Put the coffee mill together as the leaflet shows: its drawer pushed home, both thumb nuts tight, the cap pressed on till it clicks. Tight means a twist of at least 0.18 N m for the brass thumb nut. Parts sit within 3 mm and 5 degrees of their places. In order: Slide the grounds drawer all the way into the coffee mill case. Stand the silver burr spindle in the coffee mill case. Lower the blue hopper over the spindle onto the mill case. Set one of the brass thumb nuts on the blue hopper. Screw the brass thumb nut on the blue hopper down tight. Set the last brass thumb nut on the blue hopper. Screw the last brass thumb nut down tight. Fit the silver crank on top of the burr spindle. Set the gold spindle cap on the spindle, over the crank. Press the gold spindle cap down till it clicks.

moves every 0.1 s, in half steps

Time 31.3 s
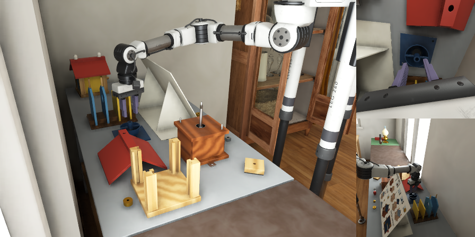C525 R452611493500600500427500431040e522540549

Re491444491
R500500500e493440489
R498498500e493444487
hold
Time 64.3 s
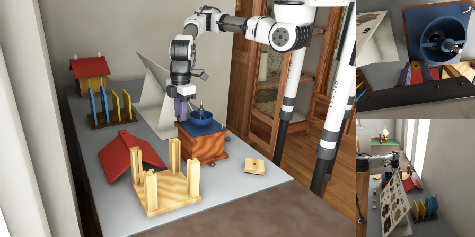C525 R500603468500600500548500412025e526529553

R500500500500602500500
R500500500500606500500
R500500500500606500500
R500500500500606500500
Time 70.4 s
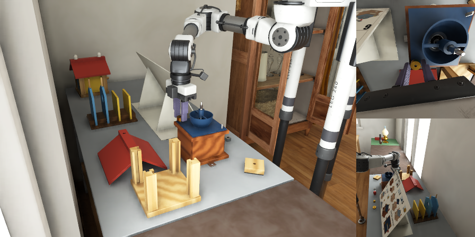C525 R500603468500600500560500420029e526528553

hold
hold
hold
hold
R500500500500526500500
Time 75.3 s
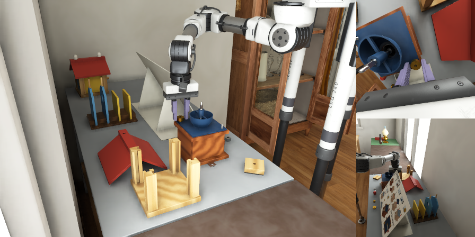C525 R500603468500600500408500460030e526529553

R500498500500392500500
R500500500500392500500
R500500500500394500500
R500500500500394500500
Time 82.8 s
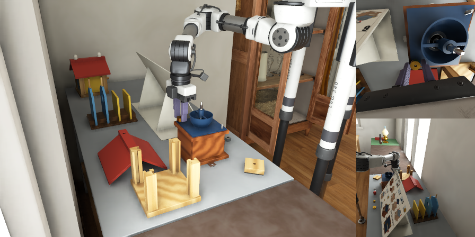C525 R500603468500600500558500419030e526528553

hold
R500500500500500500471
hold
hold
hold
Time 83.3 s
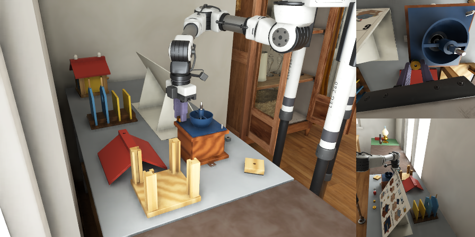C525 R500603468500600500559500419025e526528553

hold
R500500500500530500500
R500500500500574500500e500510502
R500500500500604500500
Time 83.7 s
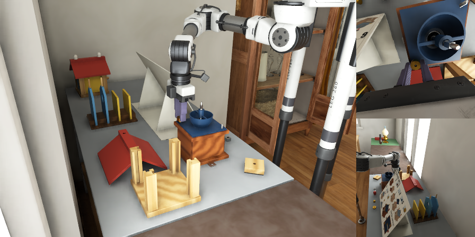C525 R500603468500600500539500408025e526528553

R500500500500614500500
R500500500500616500500
R500500500500616500500
R500500500500616500500
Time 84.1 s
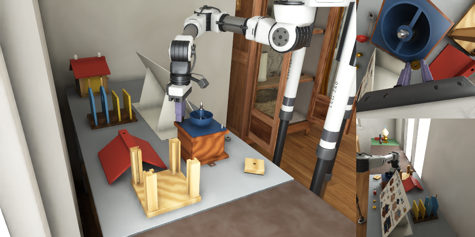C525 R500603468500600500459500409025e526529553

R500500500500616500500
R500500500500616500500
R500500500500618500500e500506500
R500500500500618500500
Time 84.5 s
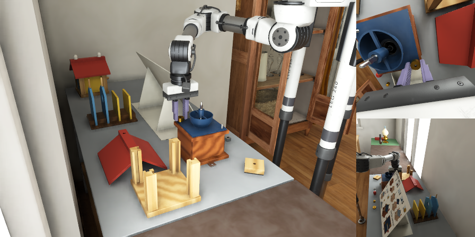C525 R500603468500600500405500468025e526529553

R500500500500616500500
R500500500500616500500
R500500500500616500500e500506500
R500500500500598500500
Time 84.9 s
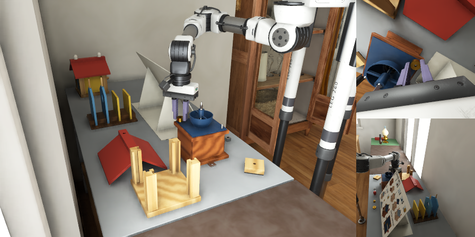C525 R500603468500600500413500549025e526530553

R500500500500570500500
R500500500500550500500
R500500500500544500500
R500500500500542500500
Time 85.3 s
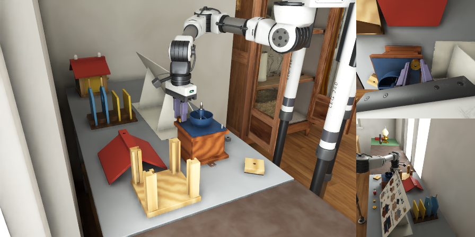C525 R500603468500600500441500581025e526530553

R500500500500542500500
R500500500500542500500
R500500500500542500500
R502500500500532500500
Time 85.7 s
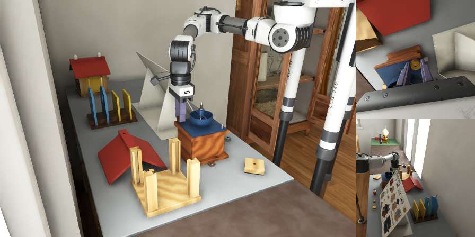C525 R500603468500600500467500595025e526530553

hold
hold
R500500500500502500500
R500500500500516500500
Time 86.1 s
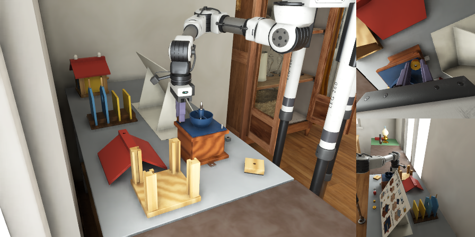C525 R500603468500600500475500597025e526530553

R500500500500530500500e500508502
R502500500500536500500
R502500500500536500500
R502500500500524500500
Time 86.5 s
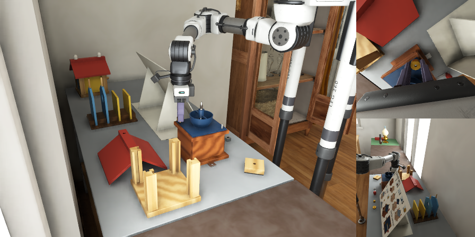C525 R500603468500600500497500600025e526531554

hold
hold
R500500500500516498500
R500500500500532498500
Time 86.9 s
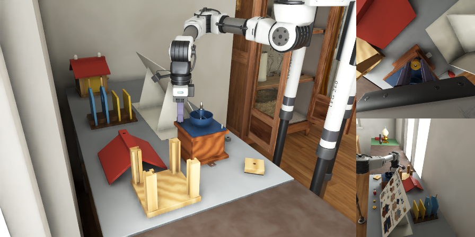C525 R500603468500600500505500600025e526531554

R500500500500538500500
R500500500500536500500
R500500500500526500500
hold
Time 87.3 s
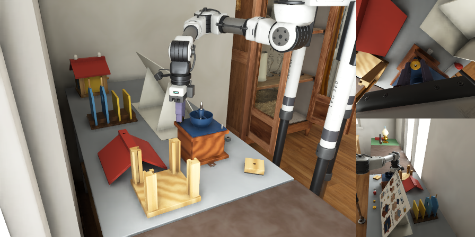C525 R500603468500600500528500596025e526531554

hold
hold
R500500500500500500510
R500500500500500500505
hold
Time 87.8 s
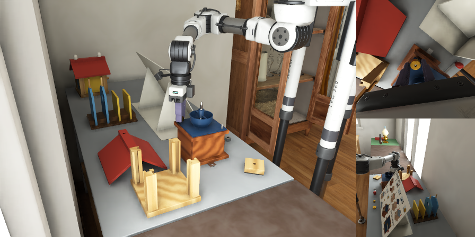C525 R500603468500600500529500596035e526531554

hold
R500488500
R500464500
R504438502
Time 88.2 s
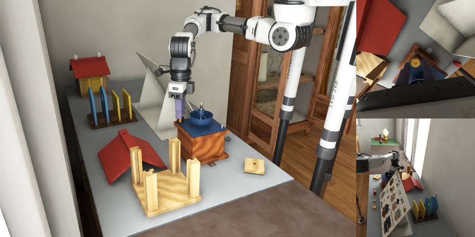C525 R500599468500600500529500596030e526529554

R510414503
R521400510502494502500
R528392526502480504500e536452521
R530408545507462505500e549464536
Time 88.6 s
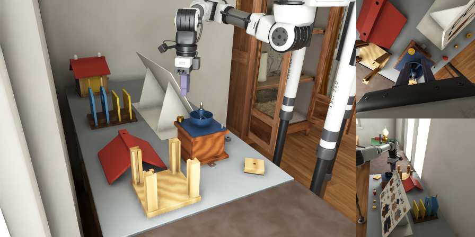C525 R505578472498600501520499598030e531519557

R522440562509446509500
R514470569511436511500
R508488572511434511500
R506496570511432511500
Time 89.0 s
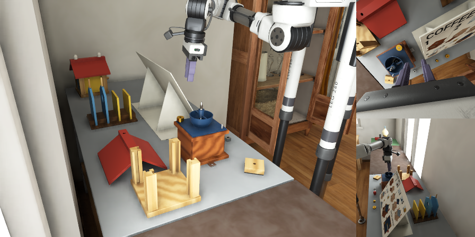C525 R508572486488599506476492597030e544518566

R506498568511432511500
R506500566513432509500
R506500564513432507500
R507500560512432505500
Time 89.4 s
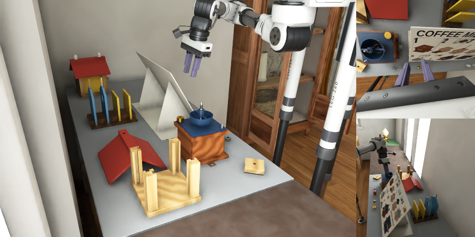C525 R509572499479598506435482573030e560523575

R509500555512432503500
R510500549512432501500
R510500545514432497500e556528515
R512506541515432493500e541528510
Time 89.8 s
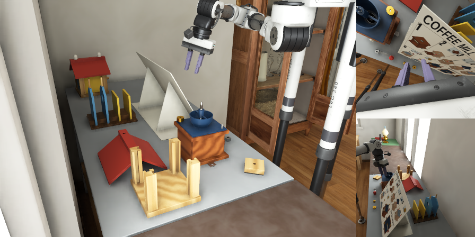C525 R511572509477597504408477533030e574529580

R512514539515432491500e537528509
R511526537513432491500e541526508
R511536535511432491500
R513544535509432491500
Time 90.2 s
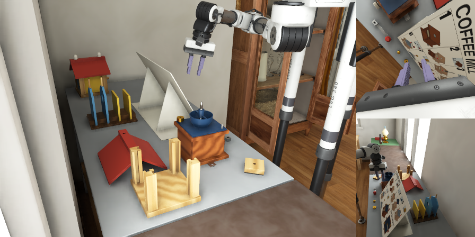C525 R513578517482598503403483484030e582535581

R513552533507430491500
R513558535507430493500
R513562535507430493500
R513564533505432493500
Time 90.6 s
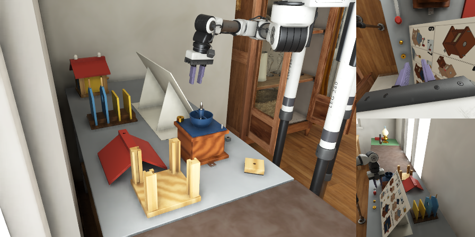C525 R516590524487599500422489439030e592542582

R513568533505432491500
R513570535505430491500
R513570535505430493500
R513570535505432493500
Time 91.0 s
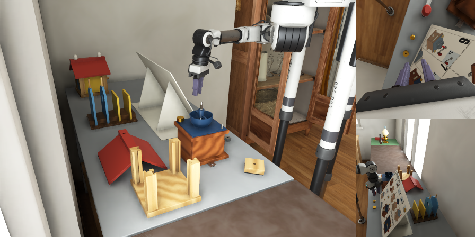C525 R518604531493600498460495409030e598546581

R513572535505432491500e516512499
R513568533505434491500e510508499
R511562529503440494500e508506499
R510548525504452496500e504498500
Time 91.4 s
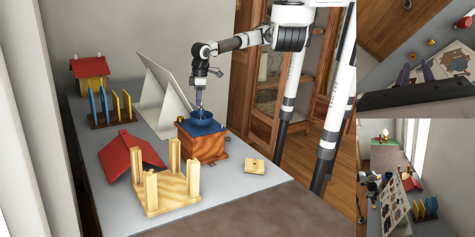C525 R521618537499600499503499400030e600548580

R508534519504466496500
R503520512502478498500
R500508504
R500502500
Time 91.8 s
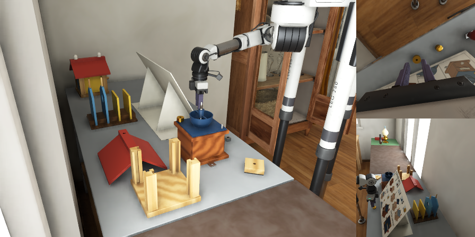C525 R521622539500600500516500401030e600548581

hold
hold
R498506498500488500512
R498516496500478500500
R498528496500478500500e492512499
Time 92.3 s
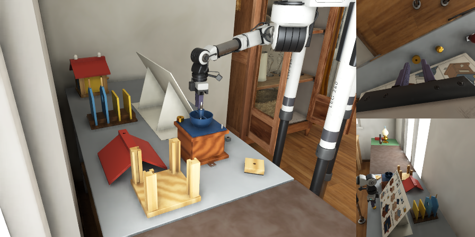C525 R521623539500600500524500403030e600548581

R500534496500484500500e492518497
R500536498500490500500e494520497
R500532500
R500520500
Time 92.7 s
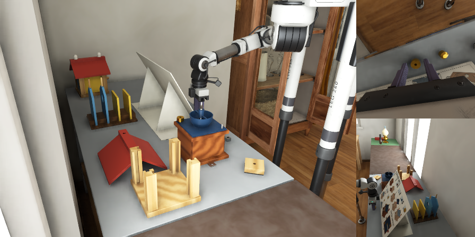C525 R521630538500600500532500405042e599551580

hold
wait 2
R500500500500500500460
R500500500500500500460
R500500500500500500460
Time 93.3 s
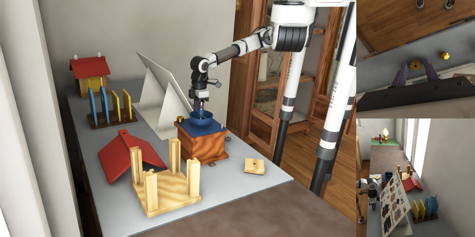C525 R521631538500600500532500405036e599552580

R500500500500500500465
hold
hold
R500492500
R500476500
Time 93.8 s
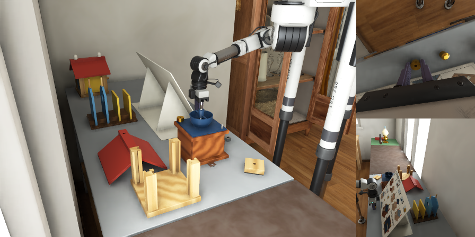C525 R521631538500600500532500405025e599551580

R500464500
R500464500
R500474500
R498486500
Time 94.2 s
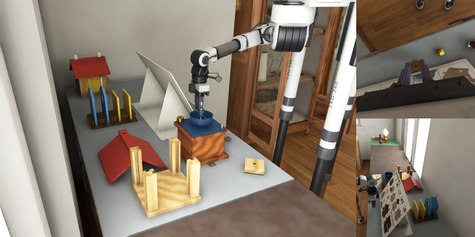C525 R521624538500600500532500405025e599547581

hold
hold
hold
R492484497502502502500e498498502
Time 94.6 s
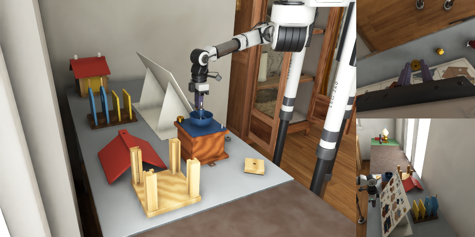C525 R521623538500600500531500405025e599547581

R481464494503502506500e492496501
R469438489505504510500
R461422485507506513500
R452406484505506514500
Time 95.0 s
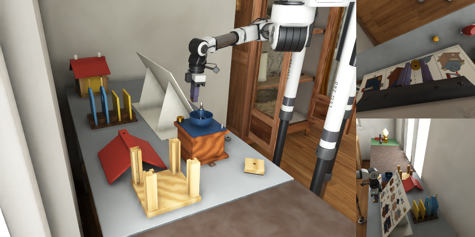C525 R514610536492600504528506404025e595543581

R450400482503506512500e460462502
R454406484503506508500e456464502
R462422483500506504500
R471444489
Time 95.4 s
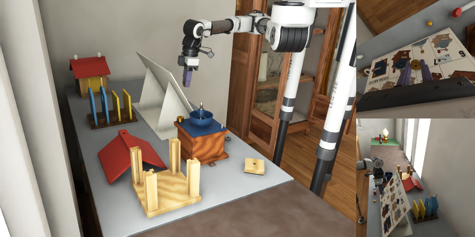C525 R505592533488599506524508403025e587536582

R479460494500504500500
R490480497500502500500
hold
hold
hold
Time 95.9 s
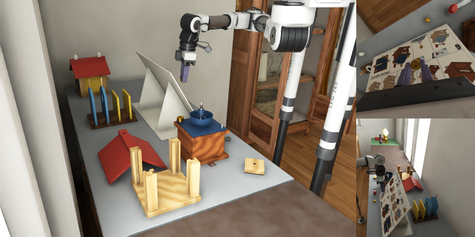C525 R503588532488599506523508403025e584532581

hold
hold
R502502500
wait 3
B497501503
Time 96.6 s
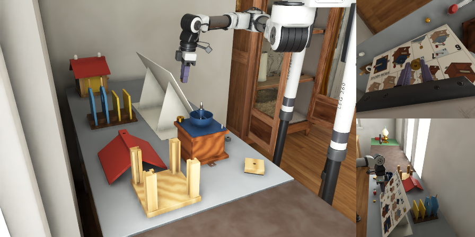C525 R504588532488599506523508403025e584533581

B488503511
B474506522
R504496500500500502500 B461510534
B450512543
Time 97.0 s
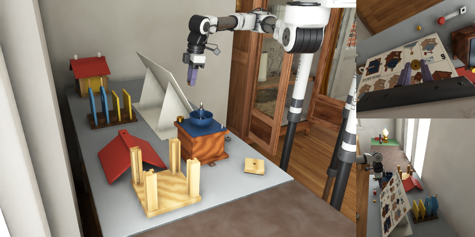C525 R513588519487599505530508405025e589533576

B442513551
B437514555
B436514556
B438514554
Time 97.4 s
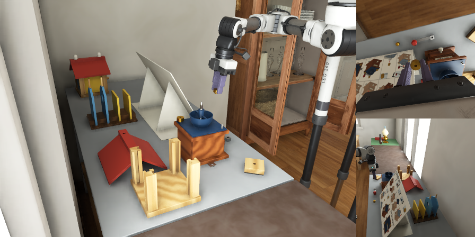C525 R538588495486599503544509411025e603533563

B443513550
B452511543
B463509533
B476506522
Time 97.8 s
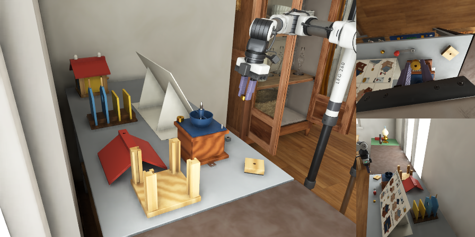C525 R558588479486599501554509416025e616533553

B489503510
hold
hold
hold
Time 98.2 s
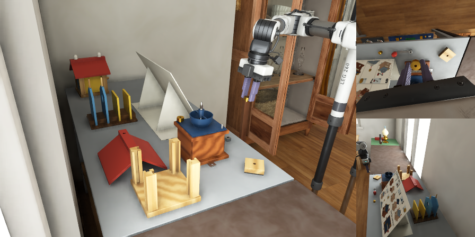C525 R559589478486599501555508417025e618533552

hold
hold
hold
R485504489500502502500
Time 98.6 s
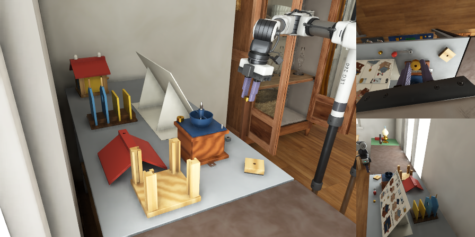C525 R559588478486599501555508417025e618533552

R470510475498504504500
R450516458498508504500
R435520448496510504500
R424522437496512498500
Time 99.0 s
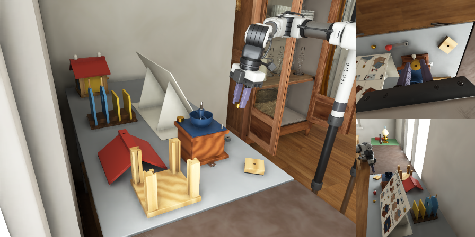C525 R548592469484599500550508414025e608534547

R420526433497512490500
R426524438499512484500
R441520447500510482500e428514432
R458512462501508484500e447512445
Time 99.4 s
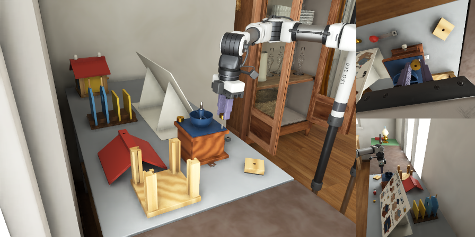C525 R534597456496600500543502410025e590537532

R474508474501506488500e467508463
R487504489499502494500
R496502496500500498500
hold
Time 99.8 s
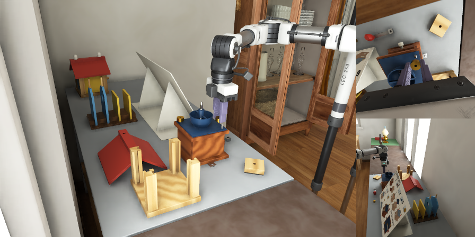C525 R532598454500600500542500409025e585538527

hold
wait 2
R498498500
hold
R498498500
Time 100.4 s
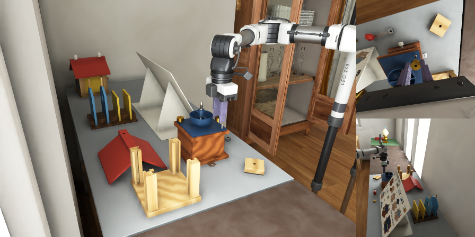C525 R532597454500600500542500409025e585538527

hold
hold
R510508503
R521516506
R518520504
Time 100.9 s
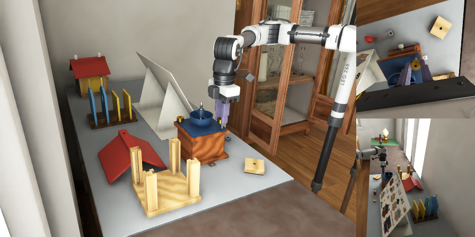C525 R534599455500600501542500409025e586538528

R508518501
R502518500
R500516500
R500510500
